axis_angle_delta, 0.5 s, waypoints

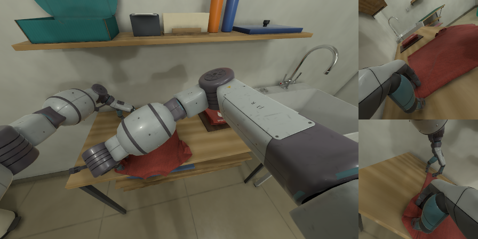R 583 173 27, 0 1 -100, 100 -6 0, 41, tips 21 27 153, 30 88 155, 6 89 155. L 895 139 22, 0 -6 -100, 7 100 -6, 38, tips 22 -29 153, 30 -87 154, 6 -87 154. Base. Camera 217 -22 592, 71 -20 -68, -27 -96 0

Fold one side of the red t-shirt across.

right position: 0.0 0.0 0.1; rotation: -0.13 0.98 -0.16 0.1; gripper: 2.1; thumb: 0.0 0.9 0.0; index: 0.0 -1.3 0.0; middle: 0.0 -1.2 0.0
left position: -0.1 -0.7 -0.1; gripper: 2.2; thumb: 0.0 -0.6 0.0; index: 0.0 0.8 0.0; middle: 0.0 1.0 0.0
base: 0.0 0.0 0.0
